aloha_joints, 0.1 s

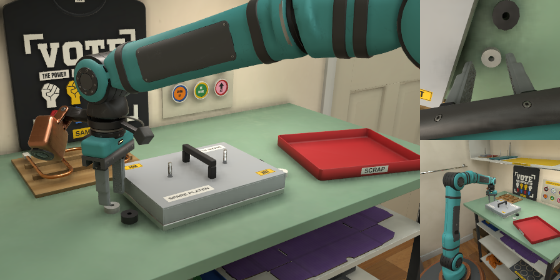R joints -25 11 97 0 71 -13, 691 297 37, 0 0 -100, -61 79 0, 44. Camera -69 590 432, 78 -53 -34, -56 -83 2
[-0.439, 0.194, 1.700, 0.003, 1.244, -0.221, 0.40]

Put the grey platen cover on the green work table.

[-0.404, 0.155, 1.652, 0.002, 1.331, -0.140, 0.33]
